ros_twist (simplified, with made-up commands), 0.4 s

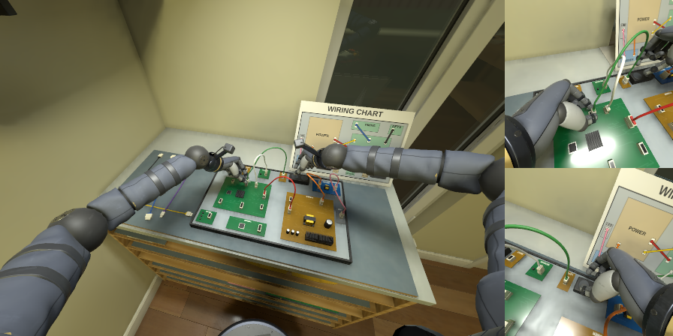R 622 -235 95, 12 35 -93, 94 -34 0, 12, tips 15 27 124, 15 66 126, 7 43 74, -10 40 66, -21 39 59. L 613 -36 75, -28 -51 -81, -94 32 12, 2, tips 16 -34 124, 16 -57 126, 7 -44 66, -10 -42 59, -22 -40 53. Base. Camera 129 -8 626, 70 -8 -71, -11 -99 0

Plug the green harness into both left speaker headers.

right_twist: {linear: {x: 0.000, y: 0.000, z: 0.000}, angular: {x: 0.00, y: 0.00, z: 0.00}}
right_gripper: {position: 0.012}
right_thumb: {thumb_x: 0.000, thumb_y: 0.000, thumb_z: 0.000}
right_index: {index_x: 0.000, index_y: 0.000, index_z: 0.000}
right_middle: {middle_x: 0.000, middle_y: 0.000, middle_z: 0.000}
right_ring: {ring_x: 0.000, ring_y: 0.000, ring_z: 0.000}
right_little: {little_x: 0.000, little_y: 0.000, little_z: 0.000}
left_twist: {linear: {x: 0.002, y: -0.006, z: -0.002}, angular: {x: -0.25, y: -0.12, z: -0.02}}
left_gripper: {position: 0.000}
left_thumb: {thumb_x: -0.001, thumb_y: -0.010, thumb_z: -0.005}
left_index: {index_x: 0.001, index_y: 0.014, index_z: -0.005}
left_middle: {middle_x: 0.000, middle_y: -0.001, middle_z: -0.005}
left_ring: {ring_x: 0.000, ring_y: -0.002, ring_z: -0.006}
left_little: {little_x: 0.000, little_y: -0.001, little_z: -0.003}
cmd_vel: {linear: {x: 0.000, y: 0.000}, angular: {z: 0.000}}
